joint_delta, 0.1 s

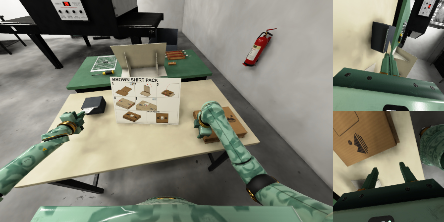R joints 24 15 -26 107 68 -136 -8, 450 -180 889, 19 -1 -98, -98 3 -19, 60. L joints 3 54 -15 91 -8 -20 -14, 543 490 925, 93 12 -34, 33 6 94, 0. Torso joints 391. Base. Head 0 49. Camera 127 1 1425, 66 0 -75, 0 -100 0

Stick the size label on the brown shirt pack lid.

R500500500499500500500500 L451500506599528404517499 B500500500
